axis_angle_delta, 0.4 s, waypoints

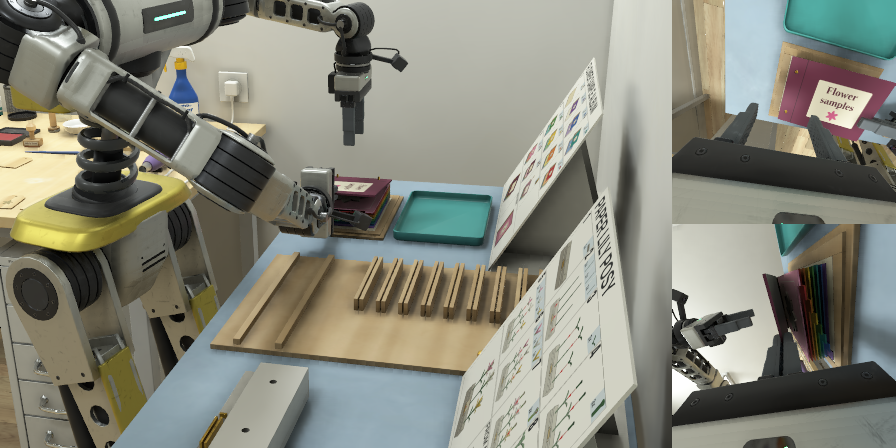R 210 298 63, -21 96 -17, 4 -17 -99, 2. L 183 458 126, 0 1 -100, 20 -98 -1, 70. Base. Camera 853 -1041 585, -40 84 -36, 91 42 -1

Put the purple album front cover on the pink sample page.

right position: 0.0 0.0 -0.1; rotation: 0.57 -0.30 -0.77 0.5; gripper: 2.4
left position: 0.0 0.0 0.0; rotation: 0.26 0.02 0.97 0.2; gripper: 3.4
base: 0.0 0.0 0.0
